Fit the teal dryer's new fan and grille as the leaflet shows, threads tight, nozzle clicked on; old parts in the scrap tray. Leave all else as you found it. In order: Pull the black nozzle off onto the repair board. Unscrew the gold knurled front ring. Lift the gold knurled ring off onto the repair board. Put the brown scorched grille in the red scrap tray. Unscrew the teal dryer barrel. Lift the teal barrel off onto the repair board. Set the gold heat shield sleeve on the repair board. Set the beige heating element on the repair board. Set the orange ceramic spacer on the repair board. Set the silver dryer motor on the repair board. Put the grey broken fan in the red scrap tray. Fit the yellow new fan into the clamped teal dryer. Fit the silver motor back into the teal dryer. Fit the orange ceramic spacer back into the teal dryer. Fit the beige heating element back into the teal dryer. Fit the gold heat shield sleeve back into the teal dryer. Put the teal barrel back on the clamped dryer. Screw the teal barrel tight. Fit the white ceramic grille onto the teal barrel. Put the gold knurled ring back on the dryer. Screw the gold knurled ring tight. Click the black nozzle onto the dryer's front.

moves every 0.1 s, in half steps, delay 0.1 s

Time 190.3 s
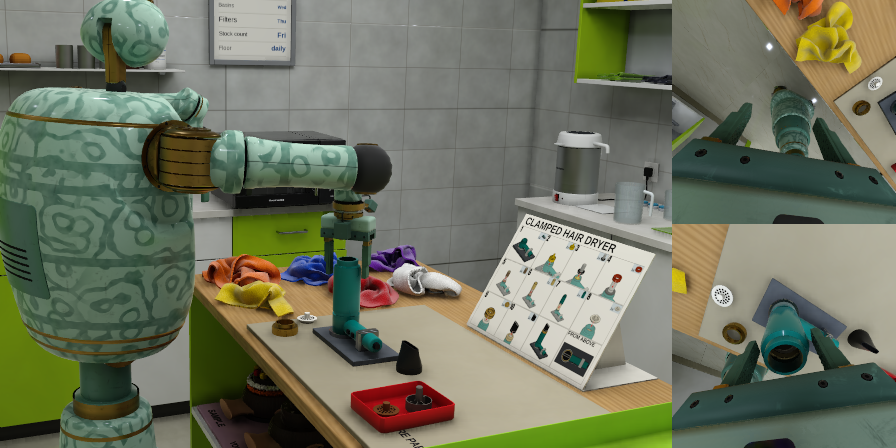C511 R508620700500600500596499471072e515551629 L415590756500600500585500447086e344537770

R500498500499390502500
R498500499499390502500
R498498499500390500500
R500498500500390500500
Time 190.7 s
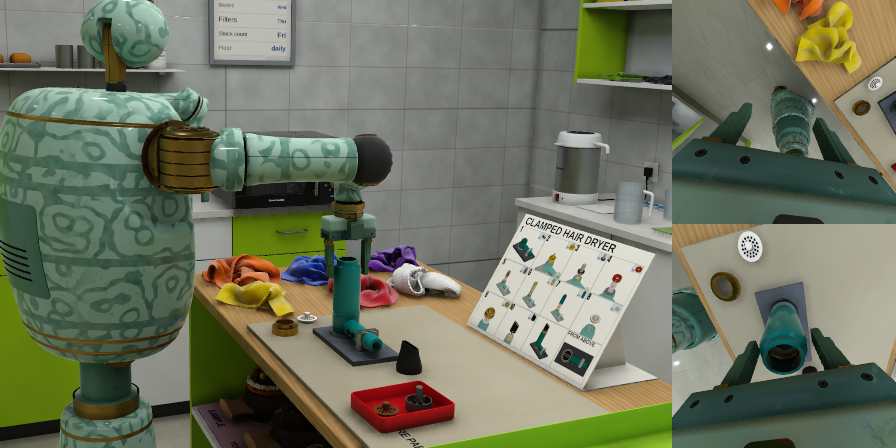C511 R508619700500600500586500551072e514547630 L415590756500600500585500447086e344537770

R500498500499388502500
R500500500499390502500
R500500500499390502500
R498500499499390502500
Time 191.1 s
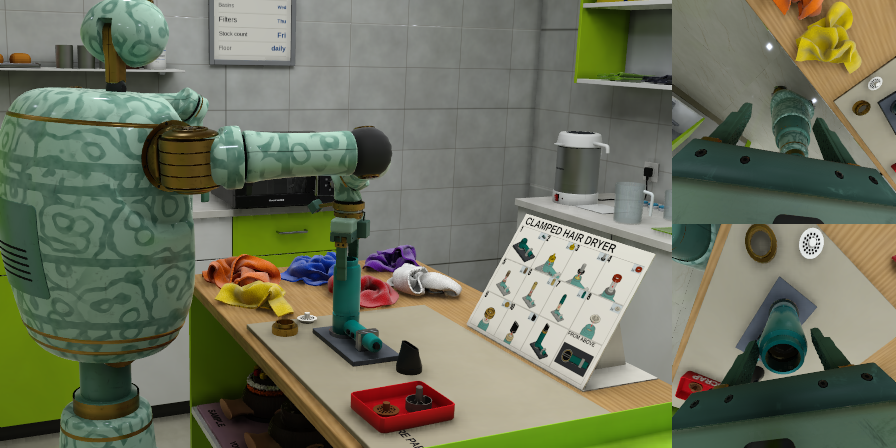C511 R508619700500600500521500598072e514543630 L415590756500600500585500447086e344537770

R499498497500388500500
R501498498502398501481
R501500498499440502500
R500500500500486500500
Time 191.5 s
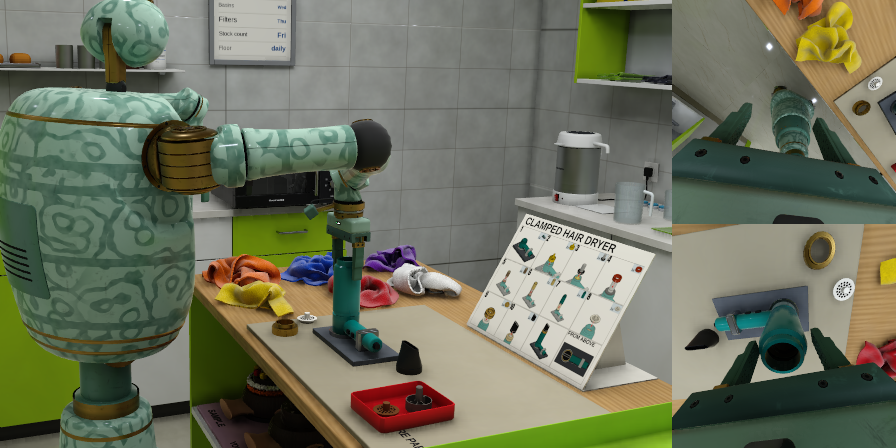C511 R508619700500600501444499583064e514541631 L415590756500600500585500447086e344537770

R497500501500520500500
R497500501500542500500
R498500499500572500492
R497500501500598500500
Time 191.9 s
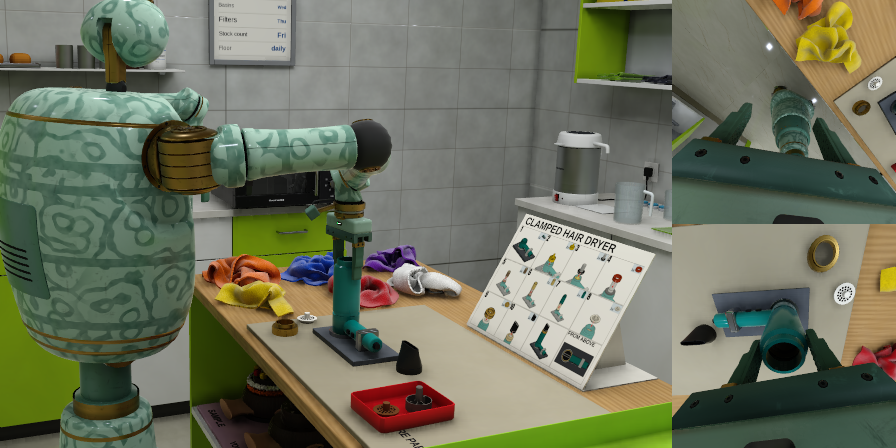C511 R508619700500600501450499586059e514541631 L415590756500600500585500447086e344537770

R497500501500610500500e502518494
R497500501501610498500
R497500501499612497500
R499500502499612497500
